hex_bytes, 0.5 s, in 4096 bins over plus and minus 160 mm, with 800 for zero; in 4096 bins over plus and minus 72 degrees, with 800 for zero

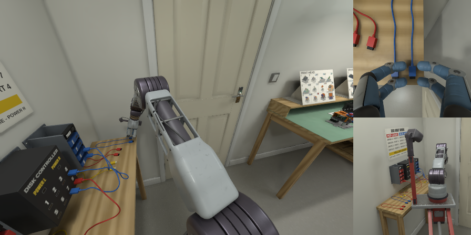R -330 572 699, -33 94 -9, -27 0 96, 19, tips 19 -18 130, 18 18 130, -18 18 131, -18 -18 131. Base. Camera 1414, 0 51 86, 100 0 0

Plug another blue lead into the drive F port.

8877FE8BC800800800D95800800800800800800800800800800800800800800800
